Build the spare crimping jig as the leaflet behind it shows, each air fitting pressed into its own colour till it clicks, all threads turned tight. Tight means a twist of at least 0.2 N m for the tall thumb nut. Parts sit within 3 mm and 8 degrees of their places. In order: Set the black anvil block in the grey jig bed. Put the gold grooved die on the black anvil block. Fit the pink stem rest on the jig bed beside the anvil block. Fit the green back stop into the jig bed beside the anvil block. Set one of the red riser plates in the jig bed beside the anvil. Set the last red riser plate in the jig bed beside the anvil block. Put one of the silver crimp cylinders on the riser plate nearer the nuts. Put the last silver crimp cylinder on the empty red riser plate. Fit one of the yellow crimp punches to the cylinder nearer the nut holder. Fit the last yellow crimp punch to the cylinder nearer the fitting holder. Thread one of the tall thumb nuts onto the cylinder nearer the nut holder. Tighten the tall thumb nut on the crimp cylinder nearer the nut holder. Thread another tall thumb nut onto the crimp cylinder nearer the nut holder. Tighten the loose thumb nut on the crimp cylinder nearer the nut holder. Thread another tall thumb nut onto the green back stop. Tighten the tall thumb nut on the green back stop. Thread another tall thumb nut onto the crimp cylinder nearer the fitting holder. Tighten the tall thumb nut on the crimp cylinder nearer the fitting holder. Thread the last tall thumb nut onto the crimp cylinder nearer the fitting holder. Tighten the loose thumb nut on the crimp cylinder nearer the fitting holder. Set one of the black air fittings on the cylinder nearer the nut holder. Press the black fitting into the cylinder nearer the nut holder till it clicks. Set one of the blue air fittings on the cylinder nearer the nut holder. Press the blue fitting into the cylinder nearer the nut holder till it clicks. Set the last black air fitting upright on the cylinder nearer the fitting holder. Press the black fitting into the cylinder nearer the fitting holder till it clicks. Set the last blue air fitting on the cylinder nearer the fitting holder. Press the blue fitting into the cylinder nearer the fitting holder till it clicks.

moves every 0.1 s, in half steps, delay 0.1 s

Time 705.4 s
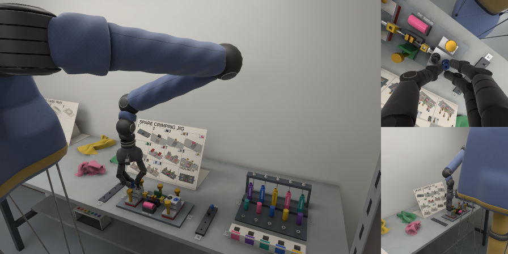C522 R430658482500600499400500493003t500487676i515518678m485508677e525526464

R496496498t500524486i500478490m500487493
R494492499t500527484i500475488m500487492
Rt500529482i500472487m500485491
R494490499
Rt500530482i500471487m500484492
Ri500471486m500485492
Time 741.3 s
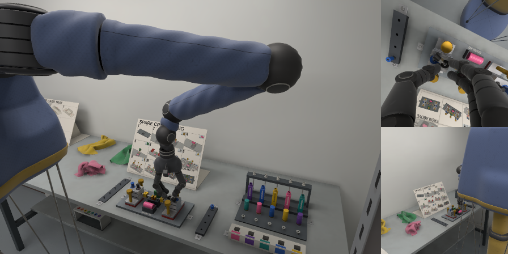C522 R472659462500600499400500509016t500480677i515518678m485518678e548522404

R496472498
R494466499499498498500
R490470497498500494500
R476482495497500482500e488516563
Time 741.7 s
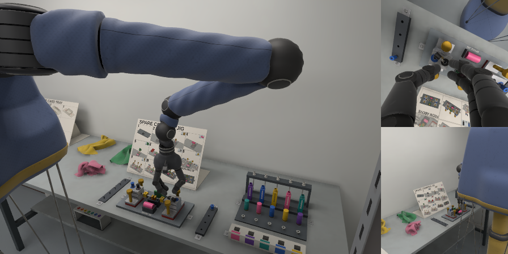C522 R472655461500600499400500509016t500480677i515518678m485518678e549519404

R462498496496500472500e473544612
R457504500497500470500e462548638
R463504501496500472500
R474506500498500481500
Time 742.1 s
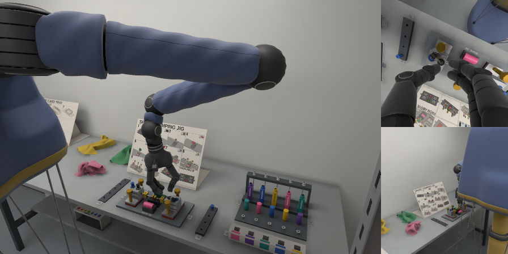C522 R467653461515599498402515509016t500480677i515518678m485518678e544525424

R489508499
R496516495
R499522496
R497526500
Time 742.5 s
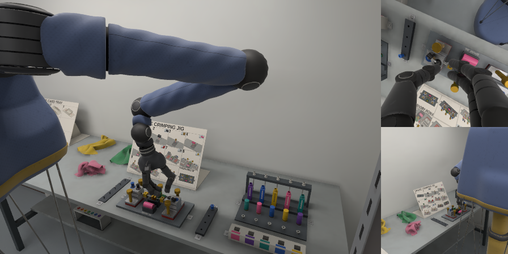C522 R465655461523597497403523509016t500480677i515518678m485518678e539529437

R496524501
R496514501
hold
R496486498
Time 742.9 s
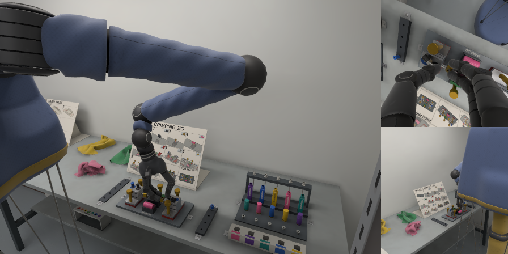C522 R465661461523597497403524509016t500480677i515518678m485518678e538533437

R498472497
R506462501501500504500
R514462502501500512500
R523472500500500520500
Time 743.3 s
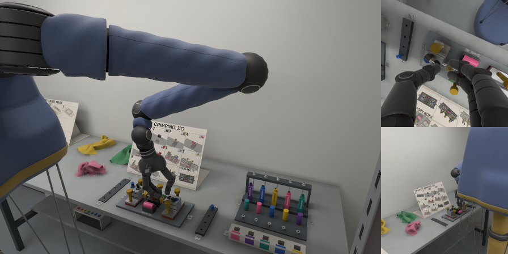C522 R465656461522597497403522509016t500480677i515518678m485518678e540530435

R528484501501500524500
R531492504502500526500
R526500505503500523500
R517508502502500516500
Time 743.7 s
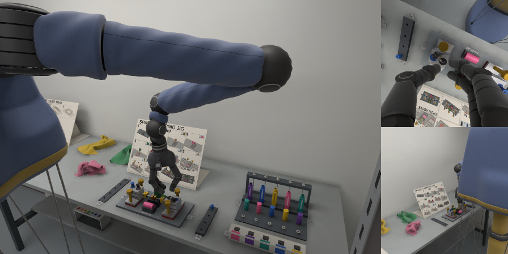C522 R471653461507600497401507509016t500480677i515518678m485518678e547524411

R506516501
R498520501e503504485
R496520501e502504493
R499514498
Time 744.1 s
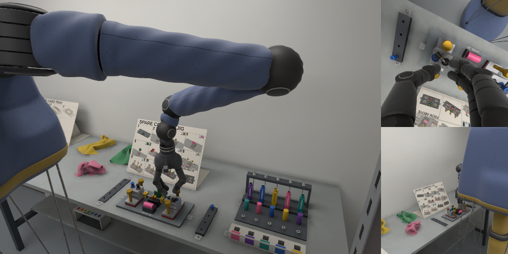C522 R473656462499600498400500509016t500480677i515518678m485518678e548524403

hold
hold
hold
R496498501
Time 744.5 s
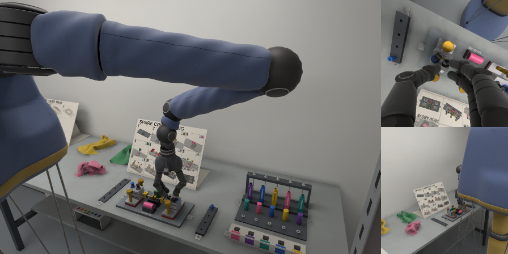C522 R473658462499600498400500509016t500480677i515518678m485518678e548524402

hold
hold
R496498501
hold
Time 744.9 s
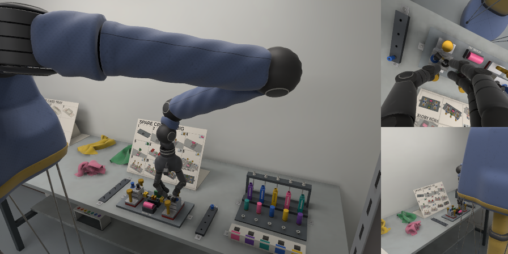C522 R473658462500600498400500509016t500480677i515518678m485518678e548524403

hold
hold
Rt500505500i500494500m500495500
hold
Rt500505500
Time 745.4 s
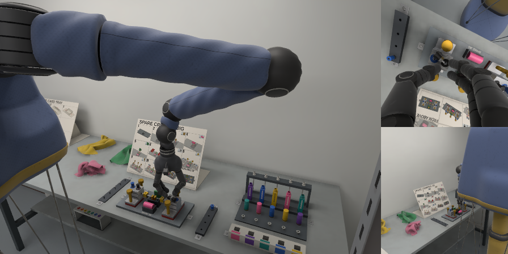C522 R473658462499600498400500509012t500482677i515516679m485516678e548525403

Rt500505500i500494500m500495500
Rt500505500i500494500m500495500
Rt500505500i500494500
Rt500505500m500495500
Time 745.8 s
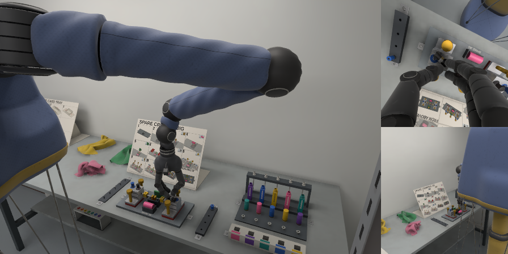C522 R473658462499600498400500509000t500488677i515509679m485511678e548525403

Rt500508497i500493497m500494498
R497496500t500520490i500484492m500484493
R497494500t500526484i500479488m500479489
R497494500i500480489
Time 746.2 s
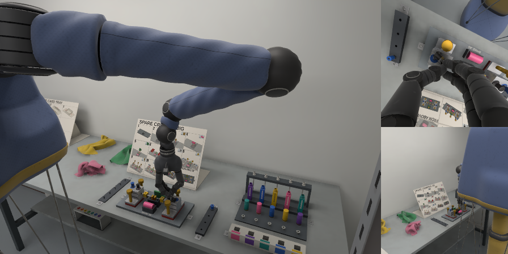C522 R473658462499600498400500509000t500495675i515504677m485505677e548525403

R497494500t500518490i500485493m500486493
R497494500t500511494i500490496m500491496
Rt500506497i500495498m500496498
Rt500500499i500499499m500501500
